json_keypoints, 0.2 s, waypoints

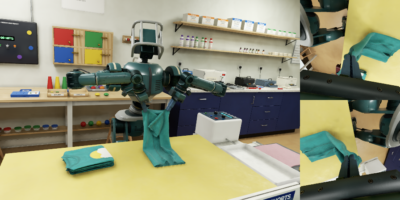R 294 -78 1025, -19 37 -91, -98 -1 20, 2. L 298 72 1028, -18 -37 -91, 98 -1 -19, 3. Base. Camera 1393 -509 1368, -90 37 -23, 37 93 8
{"right": {"points": [317.4, -121.9, 1134.6, 305.3, -77.5, 1023.2, 283.5, -77.8, 1027.7]}, "left": {"points": [319.6, 116.8, 1137.6, 309.0, 72.2, 1026.2, 286.8, 72.4, 1030.5]}, "base": [0.0, 0.0, 0.000]}

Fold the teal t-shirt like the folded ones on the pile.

{"right": {"points": [336.4, -121.5, 1114.0, 325.7, -77.4, 1002.4, 306.0, -77.6, 1006.0]}, "left": {"points": [339.5, 115.7, 1117.4, 329.7, 71.1, 1006.0, 310.0, 71.3, 1009.4]}}
